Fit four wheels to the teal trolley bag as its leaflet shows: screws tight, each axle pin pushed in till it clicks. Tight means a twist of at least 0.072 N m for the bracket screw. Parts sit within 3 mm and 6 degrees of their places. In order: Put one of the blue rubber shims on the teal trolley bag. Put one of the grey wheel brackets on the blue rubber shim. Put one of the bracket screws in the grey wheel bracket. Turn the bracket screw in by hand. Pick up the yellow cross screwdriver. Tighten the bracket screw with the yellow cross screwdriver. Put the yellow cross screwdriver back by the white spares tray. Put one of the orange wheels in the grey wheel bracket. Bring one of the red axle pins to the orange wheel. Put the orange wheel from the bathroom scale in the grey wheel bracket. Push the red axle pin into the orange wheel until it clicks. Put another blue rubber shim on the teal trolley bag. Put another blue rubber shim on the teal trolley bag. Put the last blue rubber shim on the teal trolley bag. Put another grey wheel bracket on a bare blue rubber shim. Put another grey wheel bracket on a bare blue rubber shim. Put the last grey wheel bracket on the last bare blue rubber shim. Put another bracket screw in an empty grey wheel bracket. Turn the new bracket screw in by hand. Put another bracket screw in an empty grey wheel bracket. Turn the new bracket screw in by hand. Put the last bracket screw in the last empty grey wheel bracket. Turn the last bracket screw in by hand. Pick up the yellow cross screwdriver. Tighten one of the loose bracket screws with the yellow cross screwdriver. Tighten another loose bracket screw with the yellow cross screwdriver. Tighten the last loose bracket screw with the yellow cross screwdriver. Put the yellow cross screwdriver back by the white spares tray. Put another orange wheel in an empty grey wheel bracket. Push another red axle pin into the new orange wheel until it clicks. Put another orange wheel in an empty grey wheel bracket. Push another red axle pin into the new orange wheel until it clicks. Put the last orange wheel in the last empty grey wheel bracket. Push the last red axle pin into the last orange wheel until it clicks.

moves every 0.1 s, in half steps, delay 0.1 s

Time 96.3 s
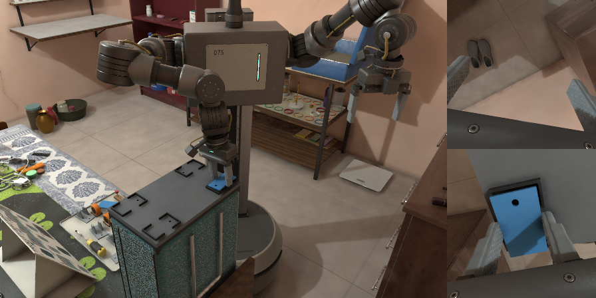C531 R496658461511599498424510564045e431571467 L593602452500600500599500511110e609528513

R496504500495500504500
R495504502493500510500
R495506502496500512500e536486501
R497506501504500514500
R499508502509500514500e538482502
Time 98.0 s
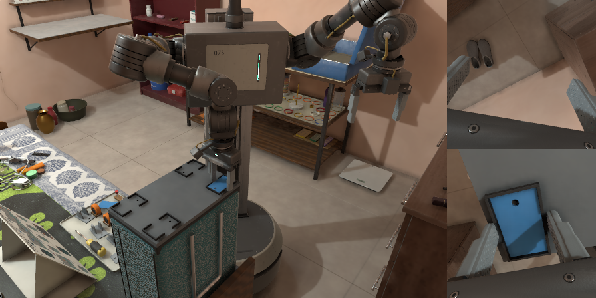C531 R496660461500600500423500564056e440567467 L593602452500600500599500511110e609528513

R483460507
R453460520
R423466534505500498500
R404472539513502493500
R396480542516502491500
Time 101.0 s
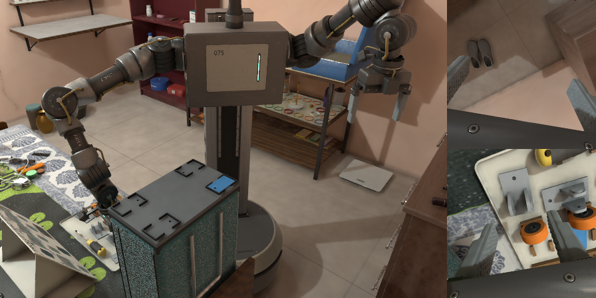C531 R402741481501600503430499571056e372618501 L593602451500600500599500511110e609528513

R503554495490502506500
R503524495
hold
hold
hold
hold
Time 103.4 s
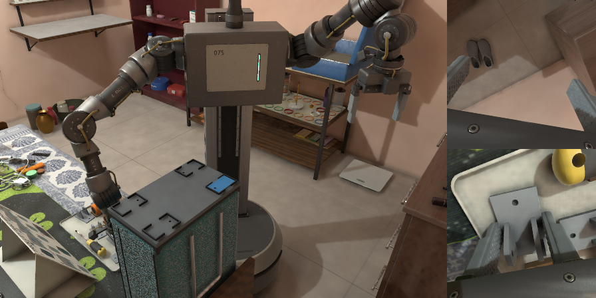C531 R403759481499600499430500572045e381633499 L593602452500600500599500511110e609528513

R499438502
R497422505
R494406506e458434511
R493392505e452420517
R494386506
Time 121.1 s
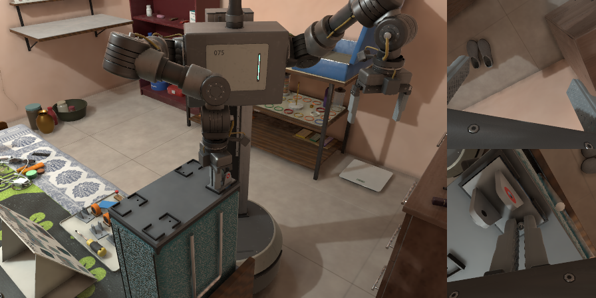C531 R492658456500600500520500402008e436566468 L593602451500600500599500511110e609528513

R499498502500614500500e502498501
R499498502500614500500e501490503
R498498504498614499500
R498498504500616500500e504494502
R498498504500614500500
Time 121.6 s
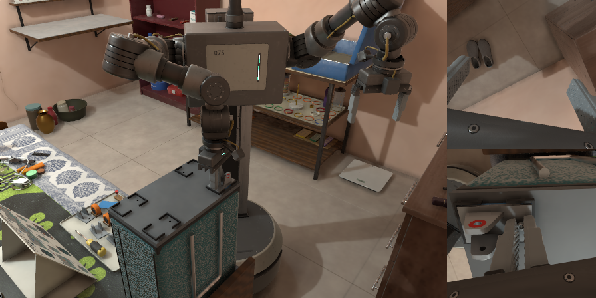C531 R492658456500600500428500430008e436566468 L593602451500600500599500511110e609528513

R498498504500614500500e503502499
R498498504500614500500e502498501
R498498504500612500500e505492503
R498498504500614500500
R500498504500614500500e501506498
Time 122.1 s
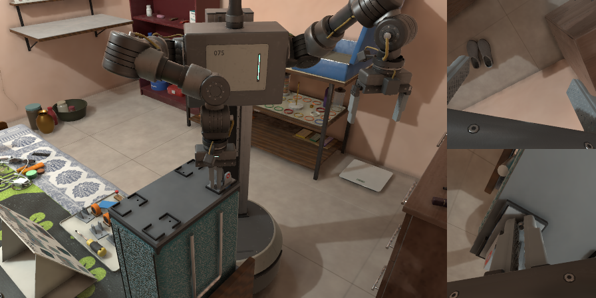C531 R492658456500600499401500512008e436566468 L593602451500600500599500511110e609528513

R500498504500614500500e504496500
R501498503500614500500e504496500
R501498503500614500500
R499498502501614498500e502496501
R499498502501614498500
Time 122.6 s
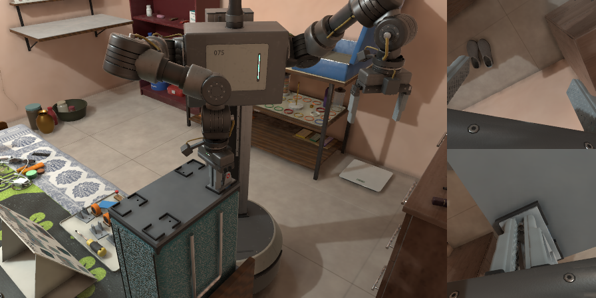C531 R492658456500600499466501594008e437566468 L593602451500600500599500511110e609528513

R501498503500612500500e500502500
R499498502500614500500e502498501
R499498502500614500500e504492502
R499498502500614500500
R499498502500614500500e496508498
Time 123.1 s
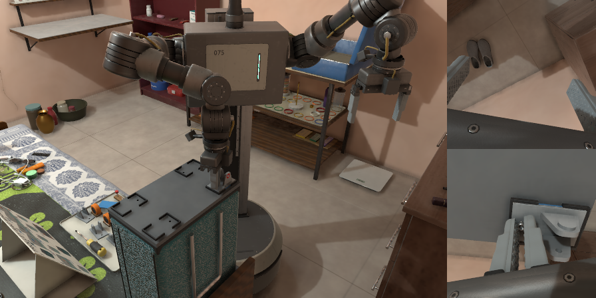C531 R492658456499600499560501580008e437566468 L593602451500600500599500511110e609528513

R499498502498612499500
R499498502498608499500e499494502
R499498502500570500500
R499498502500530500500
hold
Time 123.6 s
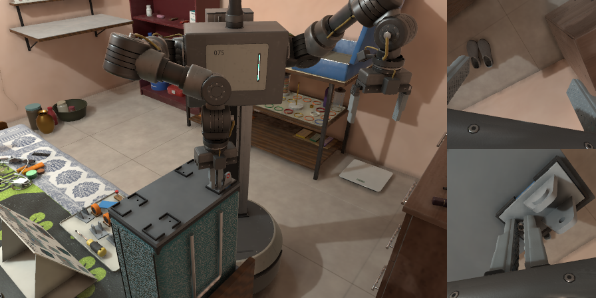C531 R492658456499600499595501531008e437566468 L593602452500600500599500511110e609528513

hold
hold
R499498502500452500510
R499498502502406501505e506480506
R499498502502382501500
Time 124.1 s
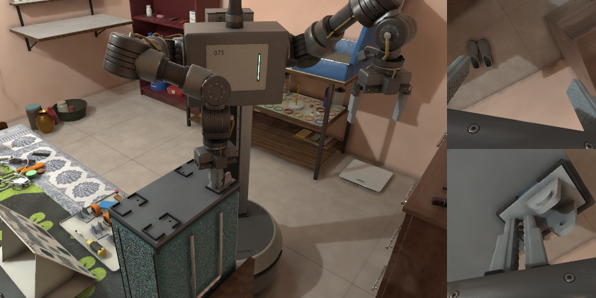C531 R492658456499600499582501558018e437565468 L593602451500600500599500511110e609528513

R500498500502382501500
R500500500500380500500e508478506
R500500500500380500500
R500500500500380500500
R500498500502380501500
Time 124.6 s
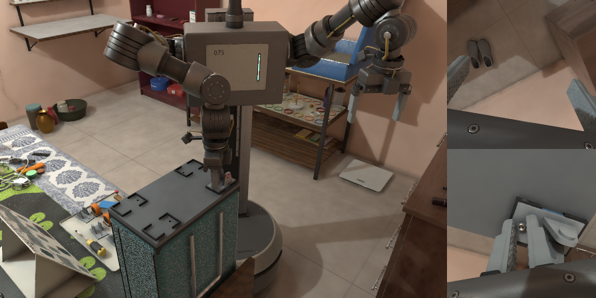C531 R492658456500600499481501598013e439560469 L593602452500600500599500511110e609528513

R500500500502380501500e514480508
R500500500500380500500
R500500500500380500500
R499498502500382500500e513476509
R500498500500382500500
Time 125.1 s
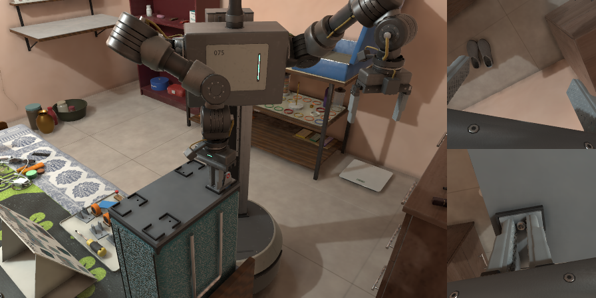C531 R492658456500600500406500533013e442555471 L593602451500600500599500511110e609528513

R500498500500380500500e505492503
R500500500500380500500
R500500500500380500500e502498501
R498500499500380500500e500502500
R500500500500380500500
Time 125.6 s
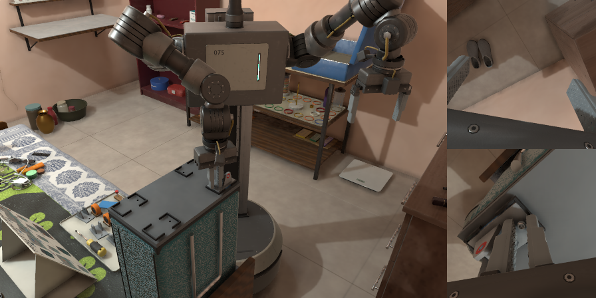C531 R492658456500600500417500444013e443553472 L593602451500600500599500511110e609528513

R500500500500380500500e500502500
R500498500499380502500e500502500
R500500500502382501500
R500500500502382501500e498500499
R500500500500382500500
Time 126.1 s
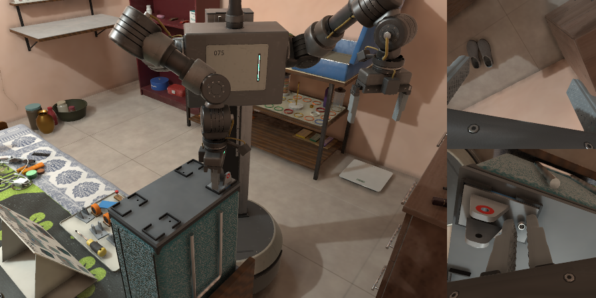C531 R492658456499600500507500400013e443553472 L593602452500600500599500511110e609528513

R499500502500380500500e501504498
R499500502500380500500e498504499
R500500500502378501500
R500500500502380501500
R500498500500390500500
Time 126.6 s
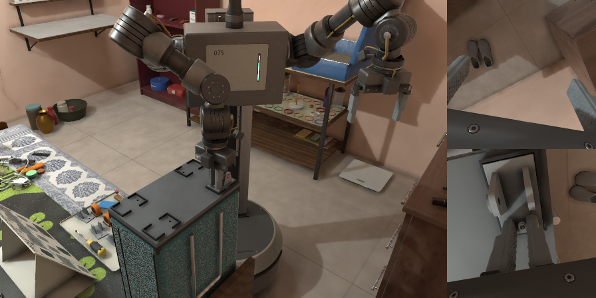C531 R492658456499600500594500465013e444552473 L593602451500600500599500511110e609528513

R499500502500428500500
R500498500500468500500
hold
hold
hold
R500500500500546500487
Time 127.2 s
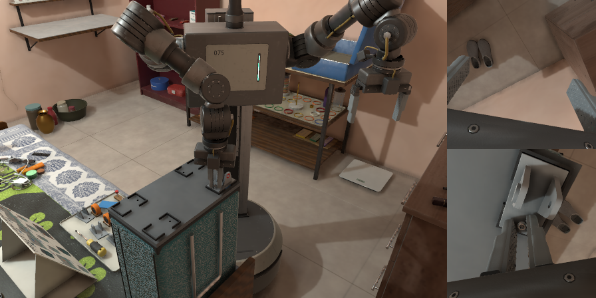C531 R492658456500600500599500488013e444551473 L593602451500600500599500511110e609528513

R500500500500592500500
R500500500498616499500
R500500500498616499500
R500500500500618500500e490516493
R499500502500618500500
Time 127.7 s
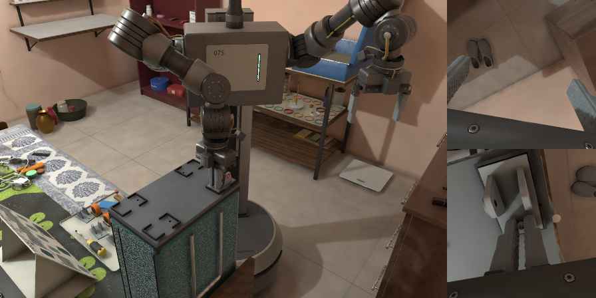C531 R492658456500600500551500414008e441555471 L593602451500600500599500511110e609528513

R499500502500618500500
R499500502498618499500
R499500502498618499500
R499500502500618500500e491514495
R499500502500618500500
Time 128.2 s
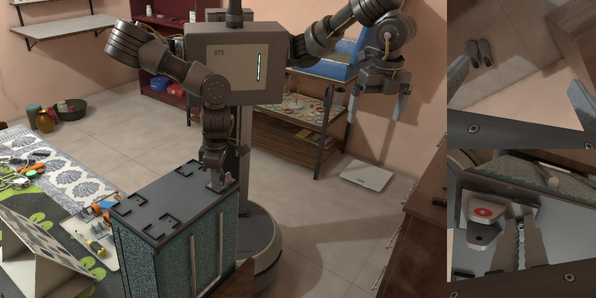C531 R492658456500600499462499408008e439560469 L593602451500600500599500511110e609528513

R499500502500618500500
R499500502500618500500
R499500502500618500500
R499500502500618500500e491516495
R499500502498620499500
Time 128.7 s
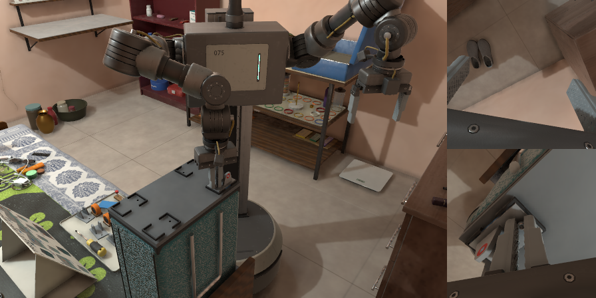C531 R492658456499600499401499484008e437565468 L593602451500600500599500511110e609528513

R499500502498620499500e500498500
R499500502500620500500
R501500503501616498500e500502500
R501500503501618498500e502500501
R501500503500616500500e504492502
